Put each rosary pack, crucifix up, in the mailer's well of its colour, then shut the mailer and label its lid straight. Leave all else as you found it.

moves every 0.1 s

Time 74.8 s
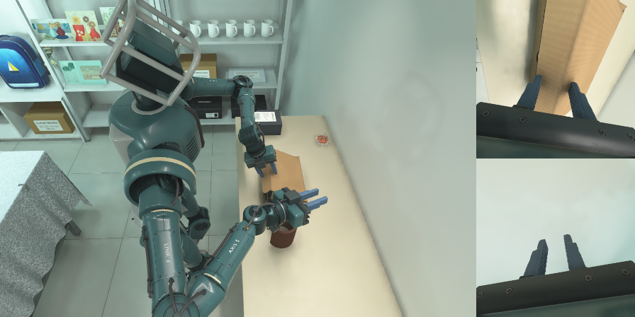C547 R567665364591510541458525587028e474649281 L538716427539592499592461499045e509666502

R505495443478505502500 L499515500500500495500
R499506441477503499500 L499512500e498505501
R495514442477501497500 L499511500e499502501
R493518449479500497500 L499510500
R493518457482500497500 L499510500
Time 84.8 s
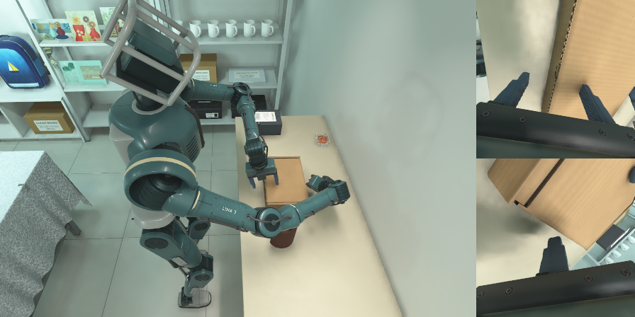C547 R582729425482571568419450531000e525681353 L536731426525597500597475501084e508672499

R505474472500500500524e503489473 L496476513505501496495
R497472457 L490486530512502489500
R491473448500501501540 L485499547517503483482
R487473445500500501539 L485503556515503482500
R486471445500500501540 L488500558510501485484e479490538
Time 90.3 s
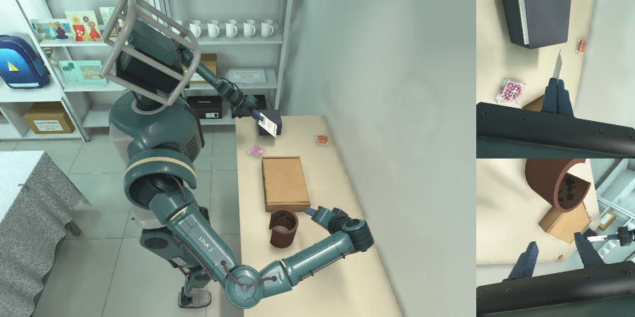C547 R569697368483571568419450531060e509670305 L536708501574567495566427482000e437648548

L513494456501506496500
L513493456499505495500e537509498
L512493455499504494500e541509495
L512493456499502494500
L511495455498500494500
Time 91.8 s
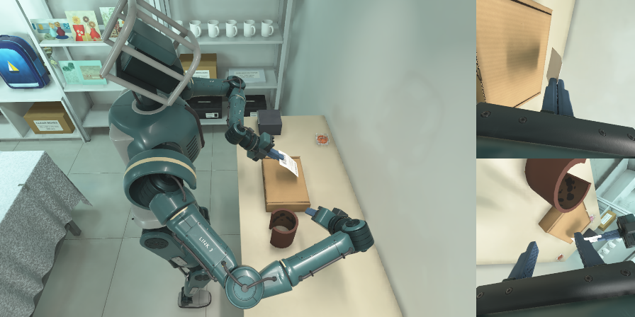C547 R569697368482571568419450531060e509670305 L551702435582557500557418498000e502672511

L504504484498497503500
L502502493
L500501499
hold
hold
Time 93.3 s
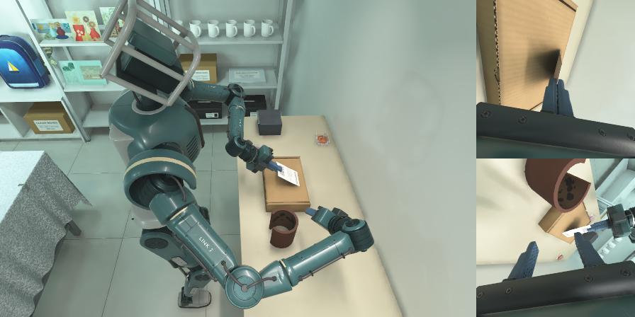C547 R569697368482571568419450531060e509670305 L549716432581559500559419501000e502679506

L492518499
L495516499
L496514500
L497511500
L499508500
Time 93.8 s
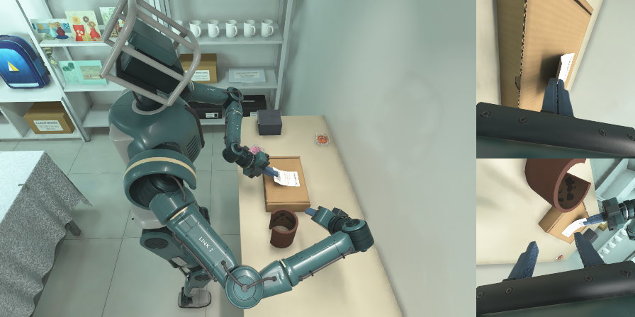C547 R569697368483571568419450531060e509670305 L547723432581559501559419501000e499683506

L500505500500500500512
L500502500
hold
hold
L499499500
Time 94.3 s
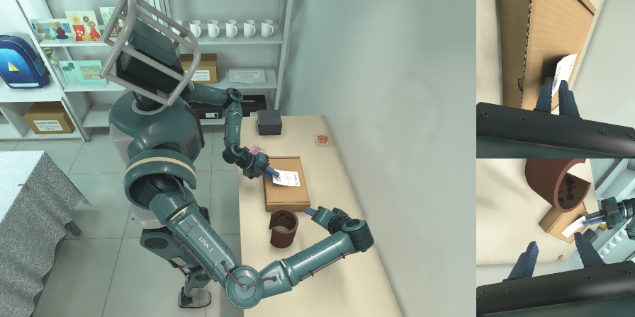C547 R569697368483571568419450531060e509670305 L547724432581559501559419501012e499684506

L494497500
L489496500
L486495500
L487495500
L492497500
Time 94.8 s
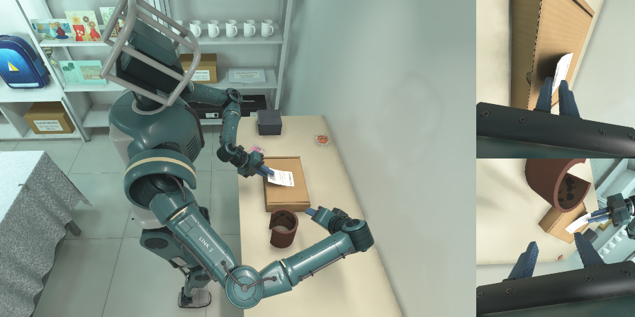C547 R569697368483571568419450531060e509670305 L541722432581559501559419501012e498684506

Le502498499
hold
hold
hold
R500503513500500500492 L500500500500500500488
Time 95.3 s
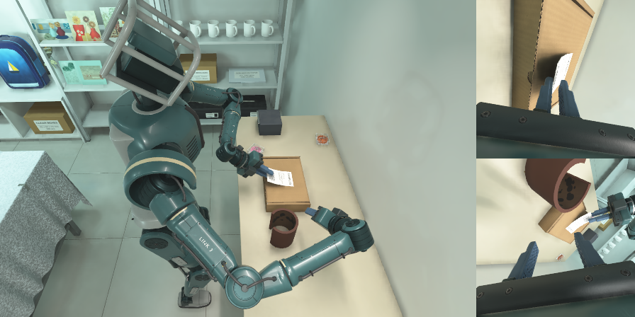C547 R569697368483571568419450531060e509670305 L541722432581559501559419501012e499684506

R500507526500500500477
R499512540
R499515548500500500474
R497518553
R497520554501499499471e512511526
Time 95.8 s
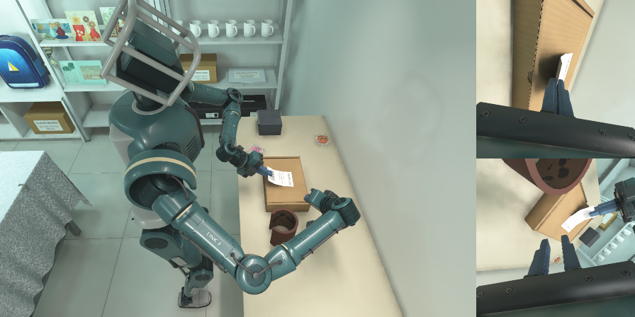C547 R569704392482571568419450531016e514676314 L541722432581559501559419501000e499684506

R497520555 L503501500
R497519556 L507503501
R496517556 L511504501
R495515557 L512504501
R494513554 L510503501
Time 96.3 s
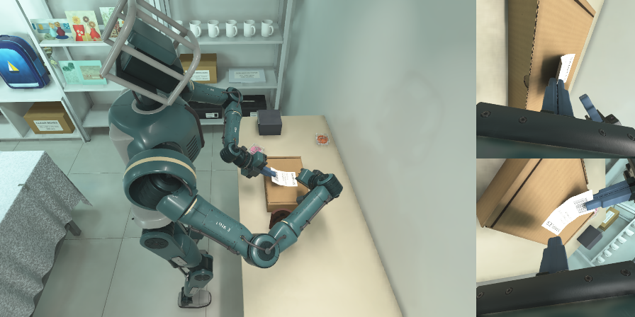C547 R567713421481570569419450530000e520682332 L545724432581559501559419501000e499683506

R493513548 L506503500
R493514538 L503501500
R495515527e503503519
R498510513
hold
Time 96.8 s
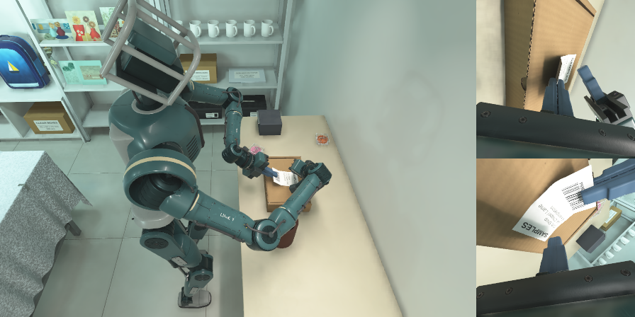C547 R565720436482570569419450530000e522684344 L546724432581559501559419501000e499683506

hold
R500500500500499500500
R500500500
hold
R500500499
R498505495
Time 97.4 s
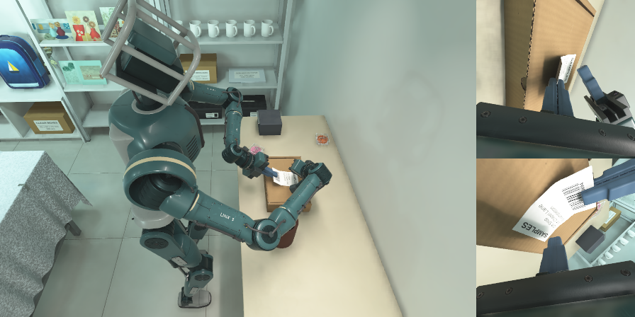C547 R565720436481570568419450529000e523684344 L546724432581559501559419501000e499683506

R497510491
R497512492
R499511496
R500508499
R500506500 L500500500500500500514
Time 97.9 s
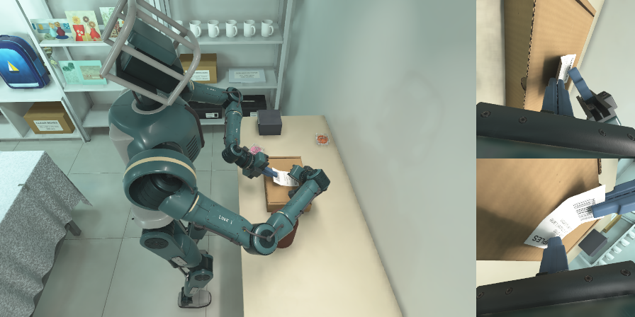C547 R564724433481570569419450529000e521686342 L546724432581559501559419501000e499683506

hold
R500503501499500500500
hold
L499500500
L496498500
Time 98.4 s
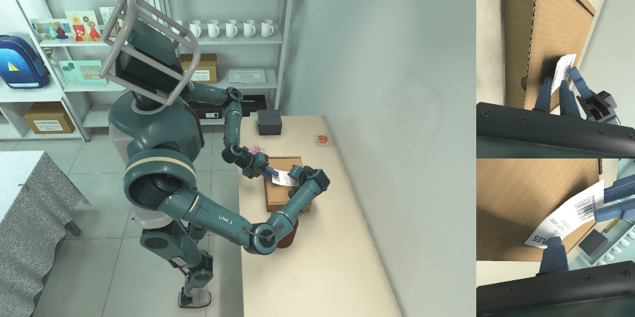C547 R564725433481571568419450529000e521686342 L546724432581559501559419501014e499683506

L492496500
L486494501
L482493502500500500503
L481490505
L483489508
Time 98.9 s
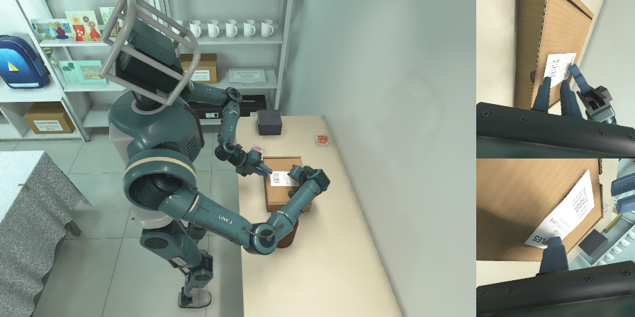C547 R564725433481571568419450529000e521686342 L539720433581559501559419501017e498684507

L489492507
hold
hold
hold
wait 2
R499495500 L500496506500499501500
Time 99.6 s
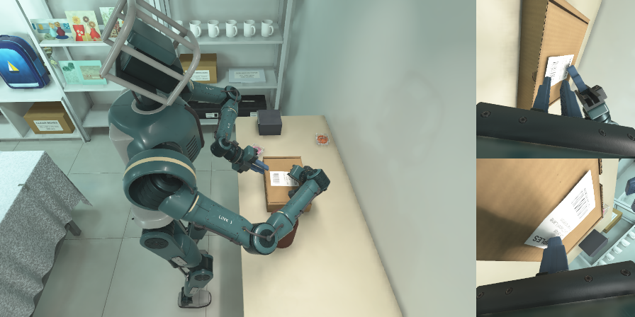C547 R564725433481571568419450529000e521686342 L536718435581559501559419501017e497683509

R496488500 L501491513499499502510
R483487501 L508486525499497505500e496480523
R471494500 L515485536499496509534
R475505499 L521485543499497509500
R488511500 L522487546500499507540
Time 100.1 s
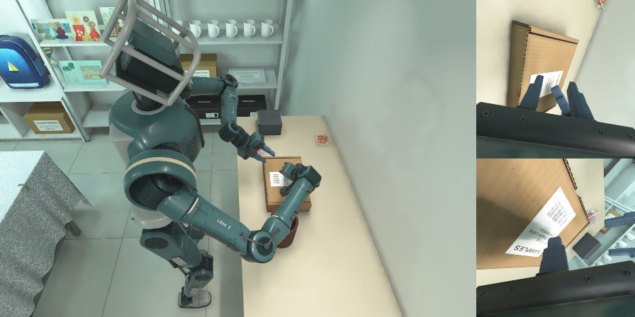C547 R555722433482571568419450530000e519688337 L541712449574567503567426505045e493673522

R497512500 L522488548500500503535
R499508500 L522489548500501500500
L521490545500502496500
R500500500 L519490541501503492500
R499493500 L516491534501503491500
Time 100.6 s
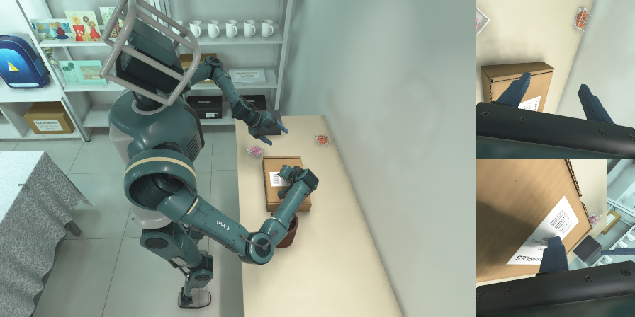C547 R554725433481571568419450530000e518689337 L552706473576565501565424503080e476663538

R496486500 L513493526501502492500
R484487500 L507496514501501495500
R472495500
R475506500 L500500500
R487512500
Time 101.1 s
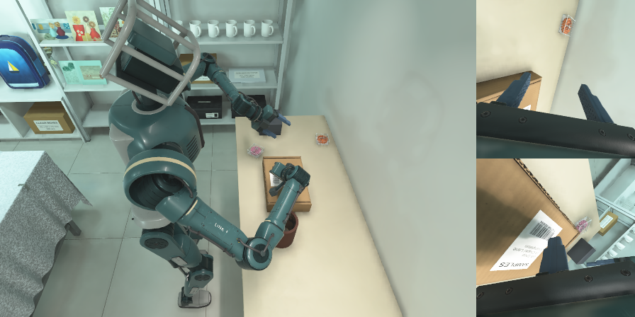C547 R546722433481571568419450530000e516690333 L556704480581559501559419501080e470661541

R496512500
R499508500e499500499
R500503500
hold
hold
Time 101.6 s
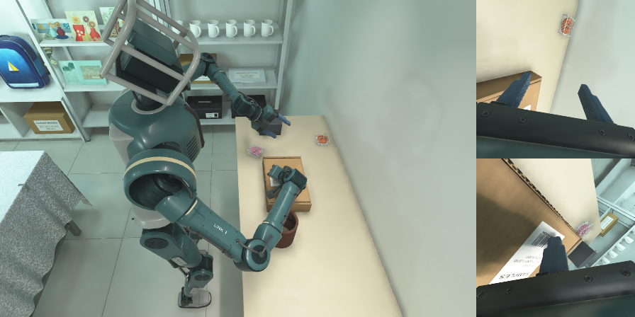C547 R545725433481571568419450529000e515690332 L556704480581559501559419501080e470661541

hold
R501493499
R502483498
R505473493
R508470485500500500524
R516472468
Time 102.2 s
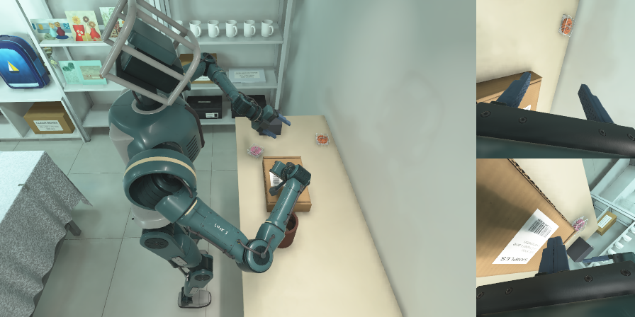C547 R546715430481571568419450530004e516686330 L556704480581559501559419501080e470661541

R523478453500500500540
R525479445500500500540
R523478444500500500540
R522479444500500501540
R522480444500500501540
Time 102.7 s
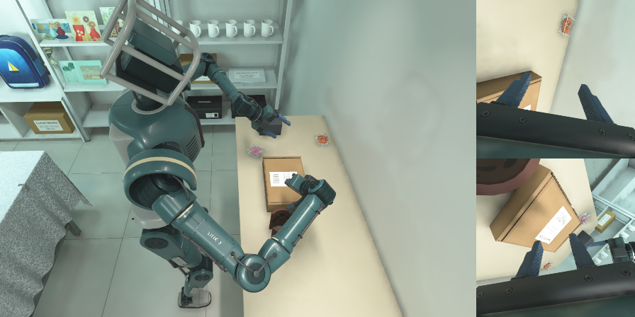C547 R558704403482571568419450530049e513678315 L556704480581559501559419501080e470661541

R521481447e495482480
R518481452
R514484461
R510488471
R506494484
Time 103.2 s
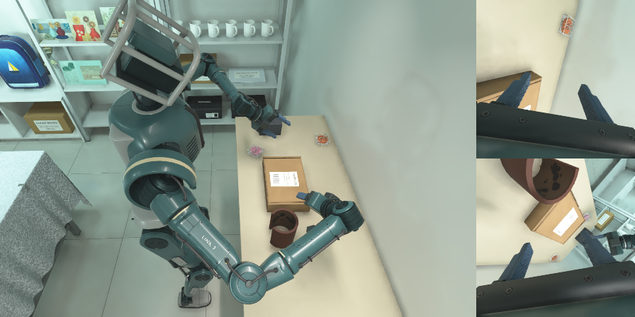C547 R566695379482571568419450530080e511671308 L556704480581559501559419501080e470661541

R502498494
hold
hold
hold
hold
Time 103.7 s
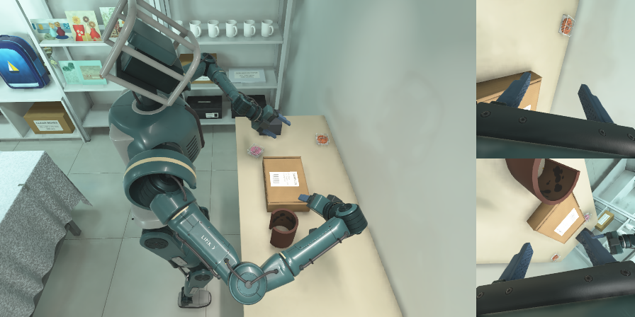C547 R567694378481571568419450530080e511671307 L556704480581559501559419501080e470661541

hold
hold
hold
hold
hold
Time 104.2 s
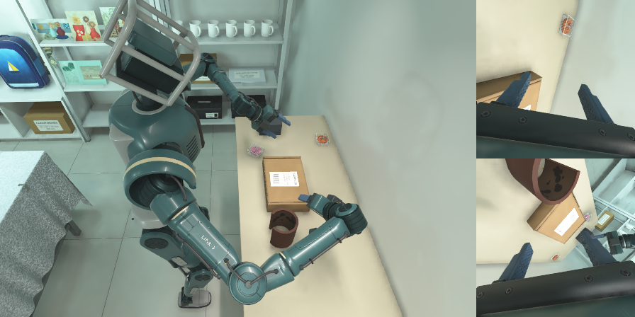C547 R567694378482571568419450530080e511671307 L556704480581559501559419501080e470661541

done
